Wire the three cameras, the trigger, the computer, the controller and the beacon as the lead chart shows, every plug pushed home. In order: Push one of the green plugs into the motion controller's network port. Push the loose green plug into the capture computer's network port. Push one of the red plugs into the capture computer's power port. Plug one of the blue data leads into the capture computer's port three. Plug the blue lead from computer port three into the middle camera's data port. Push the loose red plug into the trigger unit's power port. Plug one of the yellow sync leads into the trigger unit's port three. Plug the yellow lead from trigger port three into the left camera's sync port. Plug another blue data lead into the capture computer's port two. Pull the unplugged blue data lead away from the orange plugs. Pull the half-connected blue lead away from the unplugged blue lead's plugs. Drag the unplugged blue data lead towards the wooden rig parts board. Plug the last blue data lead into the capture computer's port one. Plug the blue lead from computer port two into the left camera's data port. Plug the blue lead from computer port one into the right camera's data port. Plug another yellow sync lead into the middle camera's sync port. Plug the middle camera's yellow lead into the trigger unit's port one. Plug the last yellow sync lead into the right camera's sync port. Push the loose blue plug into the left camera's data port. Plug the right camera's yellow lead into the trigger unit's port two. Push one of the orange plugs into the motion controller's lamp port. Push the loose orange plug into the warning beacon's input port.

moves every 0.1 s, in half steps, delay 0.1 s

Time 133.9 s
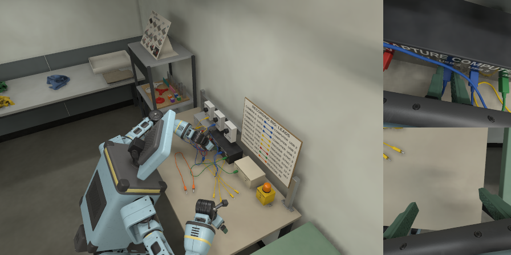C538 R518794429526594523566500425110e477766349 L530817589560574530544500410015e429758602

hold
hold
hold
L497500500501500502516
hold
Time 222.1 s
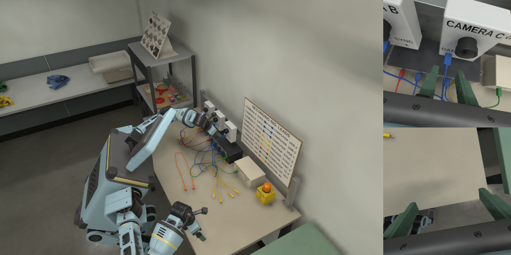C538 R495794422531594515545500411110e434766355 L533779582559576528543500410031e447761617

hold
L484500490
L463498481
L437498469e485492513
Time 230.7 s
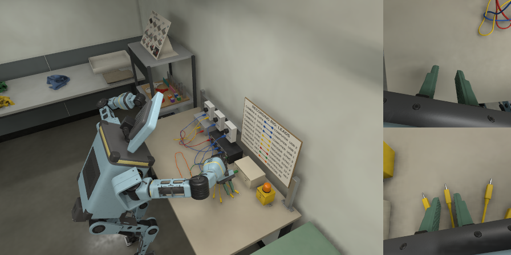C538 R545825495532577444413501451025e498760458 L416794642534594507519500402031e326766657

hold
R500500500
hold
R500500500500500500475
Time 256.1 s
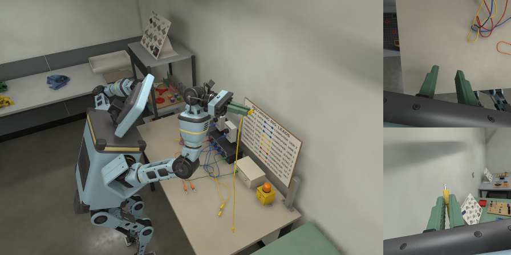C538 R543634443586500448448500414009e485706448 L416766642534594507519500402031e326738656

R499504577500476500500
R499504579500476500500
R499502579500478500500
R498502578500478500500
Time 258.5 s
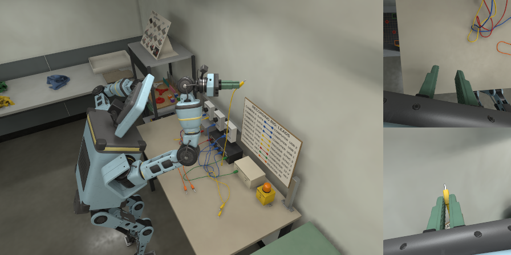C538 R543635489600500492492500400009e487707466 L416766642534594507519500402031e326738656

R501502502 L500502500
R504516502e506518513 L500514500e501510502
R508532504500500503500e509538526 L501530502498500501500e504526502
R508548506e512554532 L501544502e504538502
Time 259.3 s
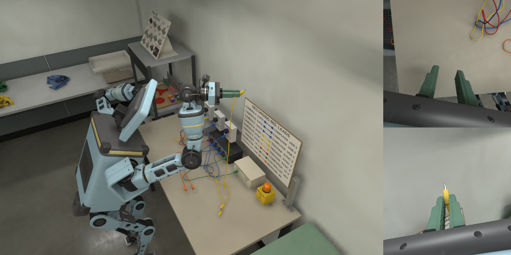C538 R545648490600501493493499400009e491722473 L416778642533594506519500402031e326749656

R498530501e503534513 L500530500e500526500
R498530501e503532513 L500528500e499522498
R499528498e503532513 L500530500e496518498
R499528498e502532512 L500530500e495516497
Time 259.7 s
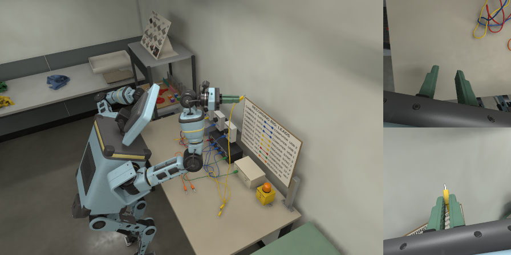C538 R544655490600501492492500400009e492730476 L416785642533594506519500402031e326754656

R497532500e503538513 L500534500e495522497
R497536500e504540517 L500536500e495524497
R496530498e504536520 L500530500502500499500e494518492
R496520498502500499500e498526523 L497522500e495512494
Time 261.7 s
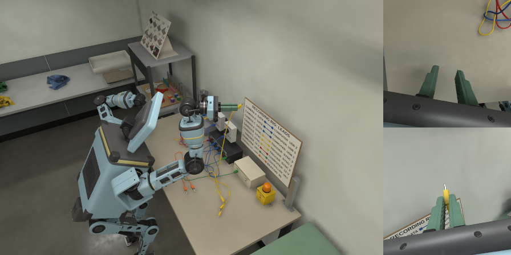C538 R543663489600500492492500400009e492739481 L416794642534594507519500402031e324758655

hold
hold
hold
hold
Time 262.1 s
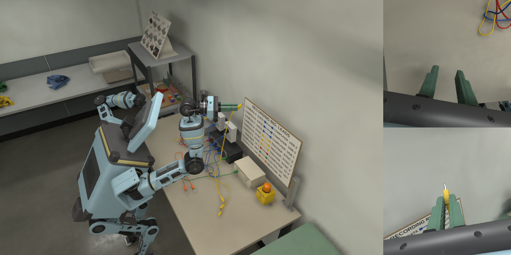C538 R543663489600500492492500400009e492739481 L416794642534594507519500402031e324758655

hold
hold
hold
R493482498499498498500
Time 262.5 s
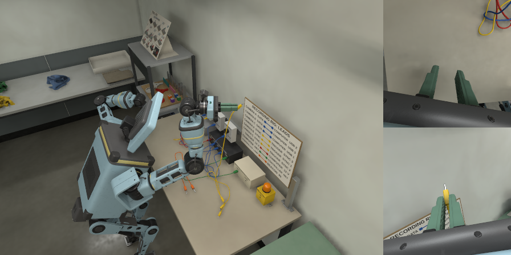C538 R543663489600500492492500400009e492739481 L416794642534594507519500402031e324758655

R486462499499496498500
R479446500500494500500
R474438501500492500500
R474436501500492500500
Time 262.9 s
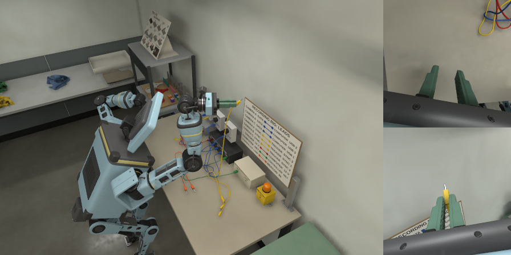C538 R541656489600500495495500400009e489733482 L416794642534594507519500402031e324758655

R474440501500492500500
R469454500499490498500
R463470500499488498500
R459488498500484500500
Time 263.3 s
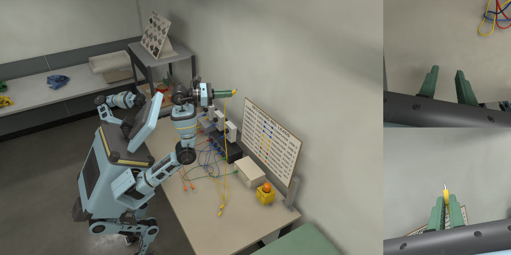C538 R534644489600500503503500400009e481720482 L416794642534594507519500402031e324758655

R457500499500482500500
R456506501500482500500
R456508501500484500500
R455506499500484500500
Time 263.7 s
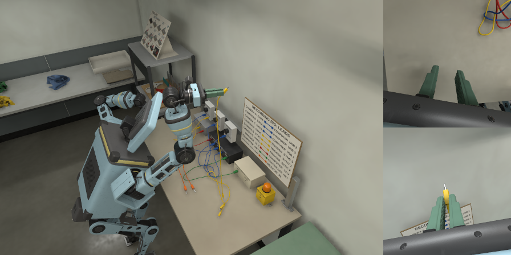C538 R524643489599499515515500401009e482720482 L416794642534594507519500402031e324758655

R457508502498482501500
R465518511500480503500
R475532524500478506500
R486542533498478507500
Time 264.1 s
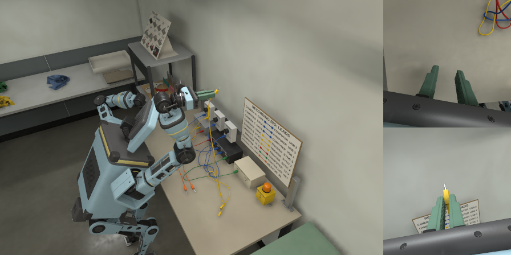C538 R516646491596500529529500404009e482721483 L416794642534594507519500402031e324758655

R493544535497478505500e516528510
R496544535497478505500e527530470
R496546535496478508500e528530458
R494548542495480510500e522530471
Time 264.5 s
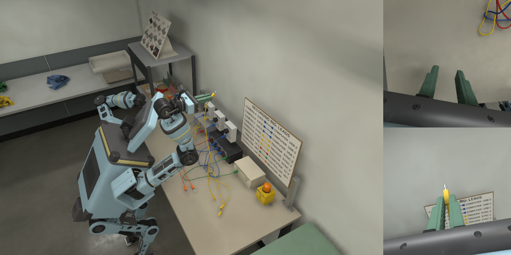C538 R514656499590505543543499410009e487727480 L416794642534594507519500402031e324758655

R493550556495480510500e518530490
R492550567494480508500e515532506
R491552573494480508500e513532515
R489552577494482508500e512528505
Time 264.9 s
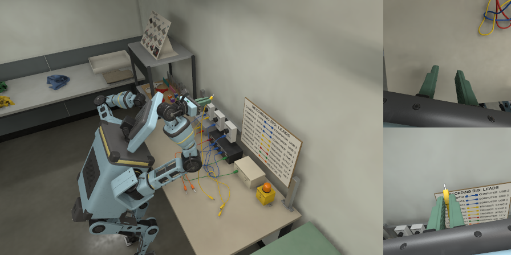C538 R513667511582512556556499417009e490734480 L416794642534594507519500402031e324758655

R488552578494482508500e514526488
R488554576494482508500e513524478
R490554574492480509500e510518478
R490556574492482509500e509516477
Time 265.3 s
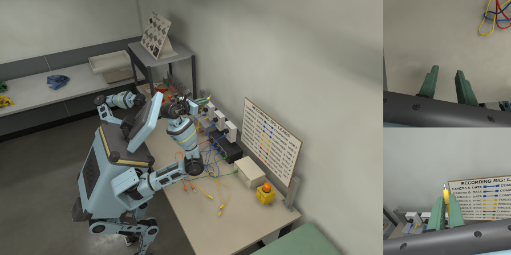C538 R511678528573520565567499425009e493739477 L416794642534594507519500402031e324758655

R488558573492486509500e508512472
R488568566492492509500e506510474
R487578559491500511500e506516492
R487584553489504512500e505518503
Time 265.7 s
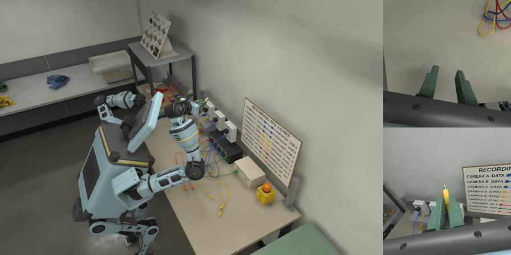C538 R509690541566528569572499431009e494741473 L416794642534594507519500402031e324758655

R487586553488506513500e504514507
R486586551488506513500e503514513
R486586551489506512500e500506513
R486586551489506512500e500508518
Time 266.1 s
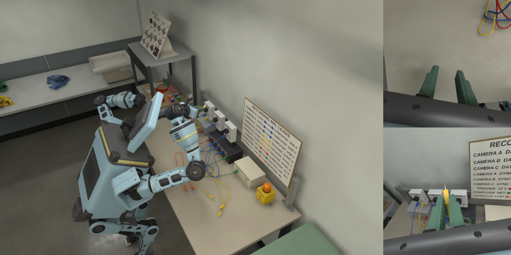C538 R505710554566541563569500428009e495745475 L416794642534594507519500402031e324758655

R487586550488508510500e500516531
R487584550488508510500e499510527
R486584549489508512500e497502524
R487582540490510513500e497512531
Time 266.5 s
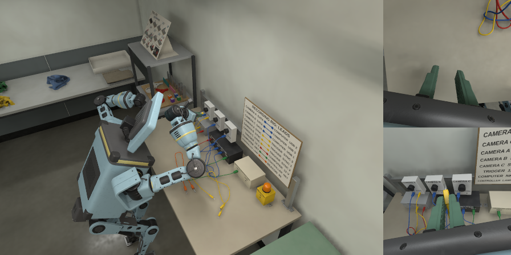C538 R503729565566551556565499424009e495747480 L416794642534594507519500402031e324758655

R487584537490510513500e496510532
R490584535488512513500e495502525
R490578532489512512500e493504529
R492558525492510509500 L500500500
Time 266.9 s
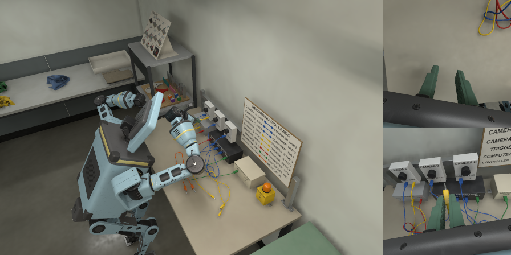C538 R501745572564560547559500420009e494748485 L416794642534594507519500402031e324758655

R494538518495506507500
R496518508
hold
hold
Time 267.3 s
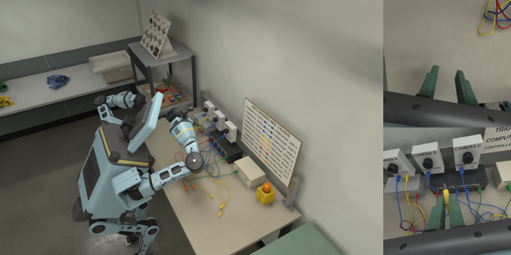C538 R499754576563565541555499417009e493750490 L416794642534594507519500402031e324758655

hold
R488510502500502503500e499492498
R478528505498504504500e495486504
R476560521495508507500e492502525
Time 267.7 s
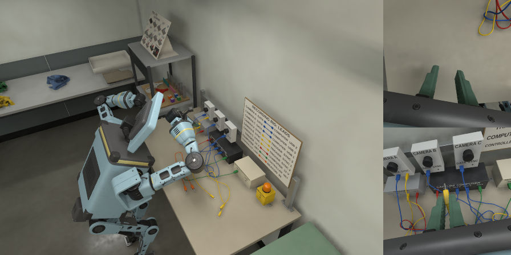C538 R497757577563566540554500416009e493749490 L416794642534594507519500402031e324758655

R479588537493510511500e492528541
R481602545493512514500e490544553
R486602546492512512500e486546554
R511588551495510510500e485538547
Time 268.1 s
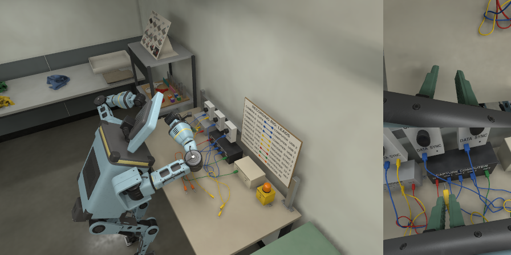C538 R494777586560574531547500412009e491756501 L416794642534594507519500402031e324758655

R541572557496508508500
R572544557
R592518553
R598504548500500500500
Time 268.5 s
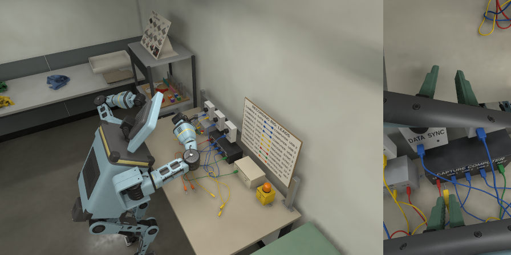C538 R507788597558577527543499410009e488761508 L416794642533594507519500402031e324758655

R591500546
R569498536
R544498521
R521496509
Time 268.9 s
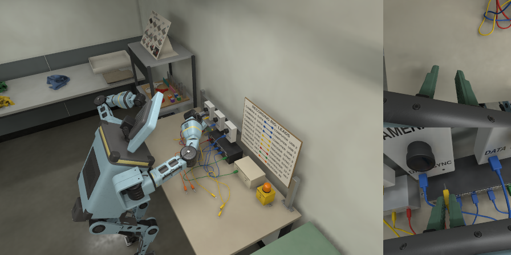C538 R522788604558577527543499410009e484762515 L416794642534594507519500402031e324758655

hold
R503496500
hold
R503500500
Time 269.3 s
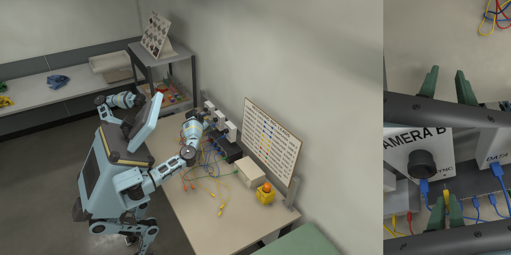C538 R523788605558576527543499410009e483762515 L416794642534594507519500402031e324758655

R511500501
R518498503501498502500
R518498503
R514500504
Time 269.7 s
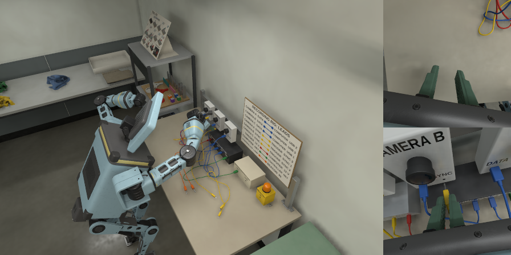C538 R526787605558577528544500410009e483761515 L416794642534594507519500402031e324758655

R511500507
R511500507
R510498505
R511498504
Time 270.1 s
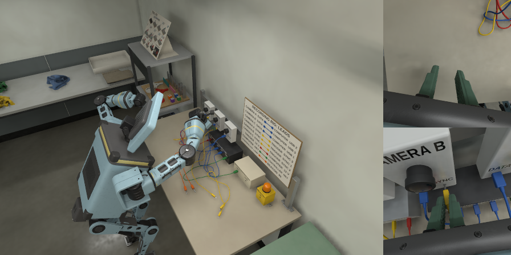C538 R528788606557577528544500410009e482761517 L416794642534594507519500402031e324758655

hold
R507498502
hold
hold
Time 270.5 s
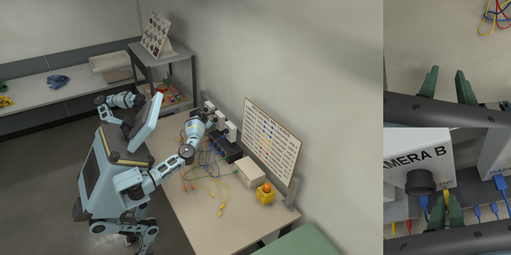C538 R529788607557577528544500410009e481761518 L416794642534594507519500402031e324758655

R512500505502500496500
R521502509503500495500
R525502511502500493500
R526504512504500492500
hold
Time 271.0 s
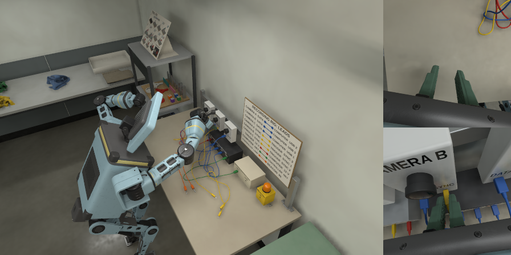C538 R530788607558576528544500410009e480761519 L416794642534594507519500402031e324758655

hold
hold
R514502504503500497500
R507500502502500499500
R503500500
